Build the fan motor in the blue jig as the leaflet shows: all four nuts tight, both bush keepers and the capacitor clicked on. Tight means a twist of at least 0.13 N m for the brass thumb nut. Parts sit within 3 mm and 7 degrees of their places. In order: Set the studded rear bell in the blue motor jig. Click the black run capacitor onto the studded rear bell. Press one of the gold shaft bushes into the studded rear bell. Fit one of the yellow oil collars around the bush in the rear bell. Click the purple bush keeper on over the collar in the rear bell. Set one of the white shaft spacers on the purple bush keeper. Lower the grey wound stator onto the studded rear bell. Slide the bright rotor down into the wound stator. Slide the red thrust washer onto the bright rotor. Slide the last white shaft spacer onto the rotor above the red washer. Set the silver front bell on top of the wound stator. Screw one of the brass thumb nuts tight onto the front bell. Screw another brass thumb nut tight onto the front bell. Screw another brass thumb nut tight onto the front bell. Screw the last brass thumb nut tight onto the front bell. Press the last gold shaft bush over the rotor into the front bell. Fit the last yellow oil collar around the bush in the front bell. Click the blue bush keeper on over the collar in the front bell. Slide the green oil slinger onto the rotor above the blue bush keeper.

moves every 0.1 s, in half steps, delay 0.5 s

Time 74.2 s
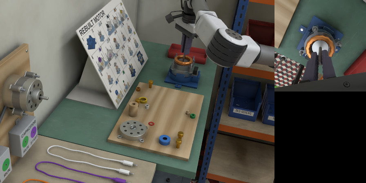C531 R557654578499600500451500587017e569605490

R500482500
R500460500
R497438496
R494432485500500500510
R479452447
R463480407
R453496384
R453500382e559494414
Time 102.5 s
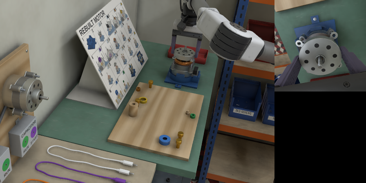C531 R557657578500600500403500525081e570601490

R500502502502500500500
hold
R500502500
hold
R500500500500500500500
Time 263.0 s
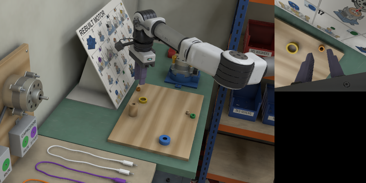C531 R514670544500600500456500590028e573616477

R500510502
R500518502
R498522502
R498520502
R500514500
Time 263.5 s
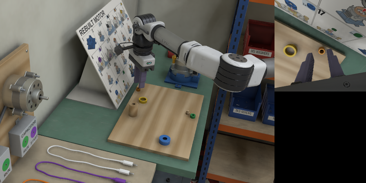C531 R514672544500600501456499590028e573618476

R500506500
hold
R500500500500500500481
hold
hold
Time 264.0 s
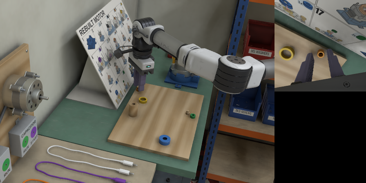C531 R514676545500600501456499590028e573620477

hold
hold
hold
hold
R500500500500500500494
R500500500500500500504
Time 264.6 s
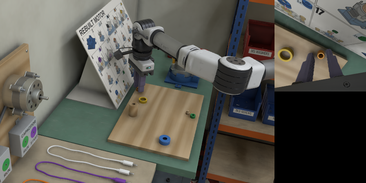C531 R514677545500600501456499590019e573620477

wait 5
R500482498
R502460498
R504436499500498500500
R509420505
R516402512
R528392522
R546396537
R563408551
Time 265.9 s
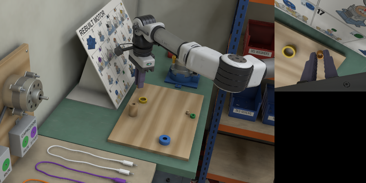C531 R514672545500600501456499590015e573618476

R578434560
R588456569
R593478572
R591492573
R583500566
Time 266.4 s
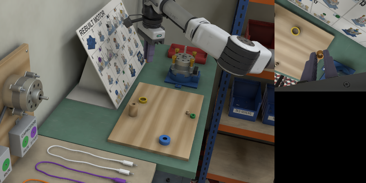C531 R522647550499600501456499590015e575605478

R572502557
R560502547500500500500
R549504539
R532510525
R519514515
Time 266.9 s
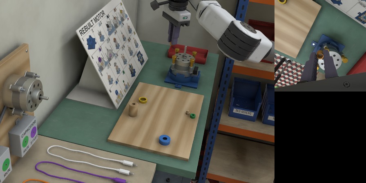C531 R544639568499600500456499590015e575597484

R507510505
R502504502
hold
hold
R500506500
